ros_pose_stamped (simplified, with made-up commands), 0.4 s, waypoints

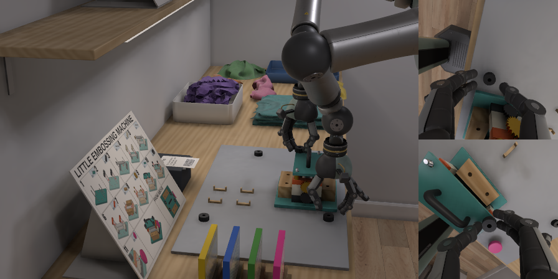R 412 -64 135, 0 0 -100, 81 -59 0, 24, tips 0 -20 145, 23 17 146, 0 22 147, -23 98 133. L 318 135 53, 1 0 -100, 97 23 1, 40, tips 0 30 145, 23 -28 147, 0 -28 147, -23 -99 133. Base. Camera 337 1568 765, 19 -92 -35, -98 -21 -1
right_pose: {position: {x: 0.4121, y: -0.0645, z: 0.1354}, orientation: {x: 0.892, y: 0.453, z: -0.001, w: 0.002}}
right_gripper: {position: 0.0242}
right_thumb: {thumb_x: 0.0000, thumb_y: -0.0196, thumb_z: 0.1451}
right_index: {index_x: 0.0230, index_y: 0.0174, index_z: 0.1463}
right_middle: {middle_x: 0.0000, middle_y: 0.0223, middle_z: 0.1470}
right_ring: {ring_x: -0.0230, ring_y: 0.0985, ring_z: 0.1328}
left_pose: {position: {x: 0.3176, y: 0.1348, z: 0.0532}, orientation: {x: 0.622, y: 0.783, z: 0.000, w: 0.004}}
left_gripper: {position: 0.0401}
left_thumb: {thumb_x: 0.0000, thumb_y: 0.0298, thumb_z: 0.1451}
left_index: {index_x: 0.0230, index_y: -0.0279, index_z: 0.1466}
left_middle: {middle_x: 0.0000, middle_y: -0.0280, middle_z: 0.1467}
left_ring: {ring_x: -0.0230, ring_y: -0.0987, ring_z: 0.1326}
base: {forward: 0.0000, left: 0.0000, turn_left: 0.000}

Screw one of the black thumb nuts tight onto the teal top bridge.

right_pose: {position: {x: 0.4129, y: -0.0632, z: 0.1344}, orientation: {x: 1.000, y: -0.014, z: 0.000, w: 0.002}}
right_gripper: {position: 0.0074}
right_thumb: {thumb_x: 0.0000, thumb_y: -0.0081, thumb_z: 0.1408}
right_index: {index_x: 0.0230, index_y: 0.0099, index_z: 0.1438}
right_middle: {middle_x: 0.0000, middle_y: 0.0096, middle_z: 0.1436}
right_ring: {ring_x: -0.0230, ring_y: 0.0906, ring_z: 0.1387}
left_pose: {position: {x: 0.3179, y: 0.1342, z: 0.0532}, orientation: {x: 0.622, y: 0.783, z: 0.000, w: 0.004}}
left_gripper: {position: 0.0402}
left_thumb: {thumb_x: 0.0000, thumb_y: 0.0302, thumb_z: 0.1450}
left_index: {index_x: 0.0230, index_y: -0.0283, index_z: 0.1470}
left_middle: {middle_x: 0.0000, middle_y: -0.0282, middle_z: 0.1462}
left_ring: {ring_x: -0.0230, ring_y: -0.1030, ring_z: 0.1282}
base: {forward: 0.0001, left: 0.0001, turn_left: 0.000}
